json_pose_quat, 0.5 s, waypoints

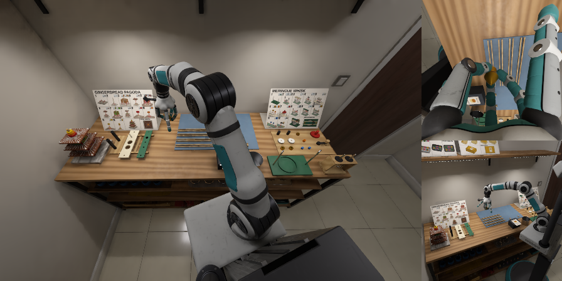R 666 177 1128, 1 6 -100, 19 -98 -6, 16, tips 0 -13 145, 100 -33 140, 10 12 147, -13 14 147, -89 -29 145. Base. Camera 14 160 1685, 58 -22 -79, -35 -94 0
{"arm": {"position": [0.666, 0.177, 1.128], "rotation": [0.029, -0.995, -0.097, -0.006], "gripper": 0.016, "thumb": [0.000, -0.013, 0.145], "index": [0.100, -0.033, 0.140], "middle": [0.010, 0.012, 0.147], "ring": [-0.013, 0.014, 0.147], "little": [-0.089, -0.029, 0.145]}, "base": [0.000, 0.000, 0.000]}

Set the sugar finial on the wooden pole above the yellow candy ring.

{"arm": {"gripper": 0.001, "thumb": [0.000, -0.007, 0.142], "middle": [0.001, 0.009, 0.143], "ring": [-0.002, 0.006, 0.141]}, "base": [0.054, 0.145, 0.003]}
